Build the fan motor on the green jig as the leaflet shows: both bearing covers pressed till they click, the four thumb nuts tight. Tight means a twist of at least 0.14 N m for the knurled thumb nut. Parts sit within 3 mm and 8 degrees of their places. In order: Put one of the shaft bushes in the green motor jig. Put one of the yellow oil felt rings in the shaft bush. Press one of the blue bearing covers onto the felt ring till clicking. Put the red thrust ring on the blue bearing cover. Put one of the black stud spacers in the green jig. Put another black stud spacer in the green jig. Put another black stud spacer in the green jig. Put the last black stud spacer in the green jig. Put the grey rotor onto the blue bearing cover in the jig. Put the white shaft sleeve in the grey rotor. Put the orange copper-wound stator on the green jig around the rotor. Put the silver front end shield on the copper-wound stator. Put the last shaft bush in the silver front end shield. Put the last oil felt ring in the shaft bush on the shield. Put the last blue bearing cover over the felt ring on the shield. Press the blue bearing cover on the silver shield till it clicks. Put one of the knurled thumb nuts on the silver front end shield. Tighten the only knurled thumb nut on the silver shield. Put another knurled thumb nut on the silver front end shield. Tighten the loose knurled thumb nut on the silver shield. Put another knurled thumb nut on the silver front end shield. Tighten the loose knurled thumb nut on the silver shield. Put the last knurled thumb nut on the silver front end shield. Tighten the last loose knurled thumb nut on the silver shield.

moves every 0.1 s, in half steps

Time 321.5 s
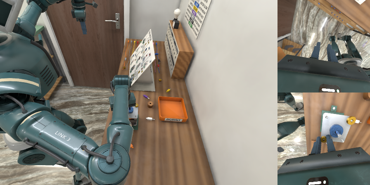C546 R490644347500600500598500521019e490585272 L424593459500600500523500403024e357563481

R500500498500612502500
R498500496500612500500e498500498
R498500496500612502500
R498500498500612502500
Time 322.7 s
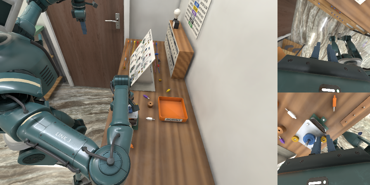C546 R490644347500600500436500423019e490587272 L424593459500600500523500403024e357563481

R498500500500612502500
R498500500500604502500e500498498
R498500500500566502500
hold
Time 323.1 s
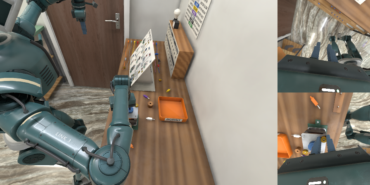C546 R490644347500600500404500472019e490587272 L424593459500600500523500403024e357563481

hold
hold
R498500500500488500514
R498500500500470500506
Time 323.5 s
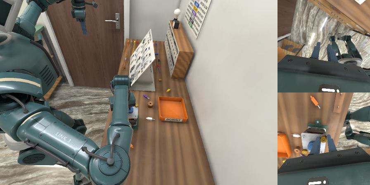C546 R490644347500600500405500467027e490587272 L424593459500600500523500403024e357563481

R500500500500438500500
R500500500500408500500
R500500500500392500500
R500500500500388500500
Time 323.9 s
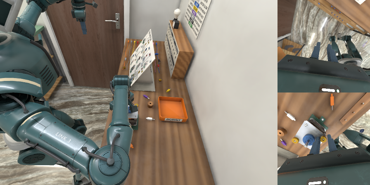C546 R490644347500600500447500415025e490587272 L424593459500600500523500403024e357563481

R502500500500388500500e500494496
R500500500500388500500
R500500498500388498500
R500500498500388498500
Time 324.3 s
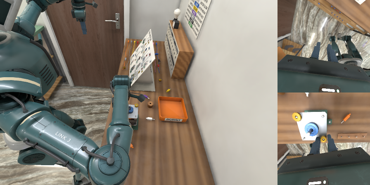C546 R490644346500600500526500404025e490586272 L424593459500600500523500403024e356563481

R500498500500390500500e502490498
R500500500500390500500
R502500500500388500500
R502498500502388500500
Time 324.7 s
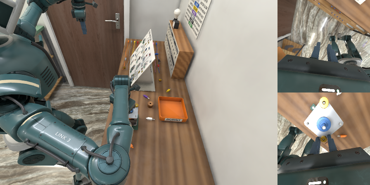C546 R490644346500600500589500453025e490585272 L424593459500600500523500403024e357564481

R500500500500388500500
R500500500500388498500e500494502
R500500500500390498500
R500500500500390500500
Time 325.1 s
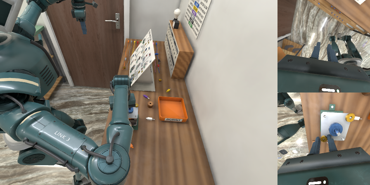C546 R490644346500600500594500533025e490585271 L424593459500600500523500403024e357563481

R500502500500388500500
R502500502500388500500
R500500500500388500500e500496498
R500500500500388500500
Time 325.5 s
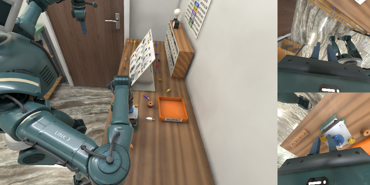C546 R490644346500600500540500592025e490585272 L424593459500600500523500403024e357563481

R500500500500388498500
R500500500500390498500
R500500500500390500500e500492500
R500500500500388500500
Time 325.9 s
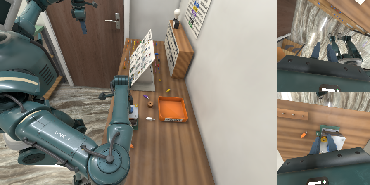C546 R490644346500600500460500592025e490584271 L424593459500600500523500403024e356563481

R500500502500388500500
R498502500500388500500
R500500500500388498500
R498500500500396498500
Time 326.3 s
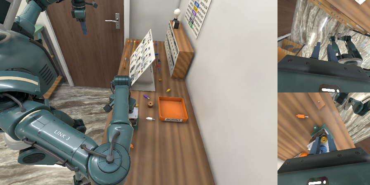C546 R490644347500600500406500533025e490584272 L424593459500600500523500403024e356563481

R498500500500434500500
R500500500500476500500
hold
hold
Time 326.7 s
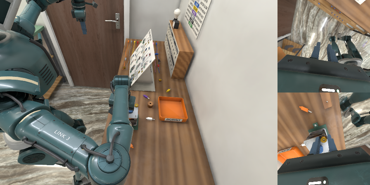C546 R490644347500600500401500514025e490584272 L424593459500600500523500403024e356562481

R500500500500512500483
R500500500500528500500
R500500500500562500500
R500500500500594500500
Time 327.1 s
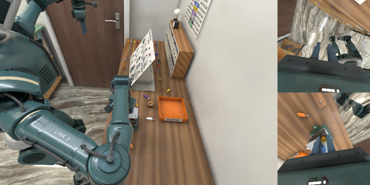C546 R490644347500600500411500546018e490584272 L424593459500600500523500403024e356562481

R500500500500608502500
R500500500500612502500
R500500500500612502500e500498498
R500500500500612500500
